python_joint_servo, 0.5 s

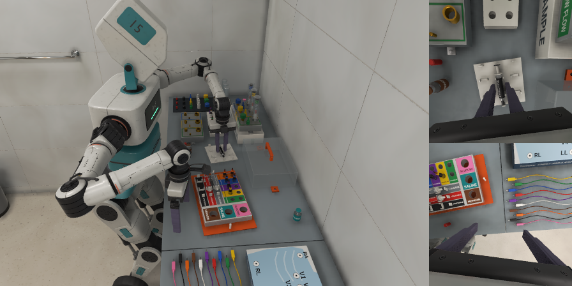R joints 127 84 -113 122 -79 100 -142, 340 -379 168, 0 0 -100, 0 -100 0, 128. L joints 95 47 -106 113 -92 77 -2, 413 194 32, 0 0 -100, 93 37 0, 28. Torso joints 340. Base. Camera 534 -1110 994, -10 81 -58, 99 13 2
right.servo_j([2.222, 1.460, -1.966, 2.128, -1.377, 1.748, -2.471])
right.gripper.move(0.128)
left.servo_j([1.657, 0.816, -1.851, 1.975, -1.602, 1.344, -0.034])
left.gripper.move(0.028)
torso.move(0.340)
base.move(0.000, 0.000, 0.000)

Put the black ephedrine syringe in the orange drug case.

left.servo_j([1.638, 0.805, -1.859, 1.965, -1.619, 1.334, -0.024])
left.gripper.move(0.013)
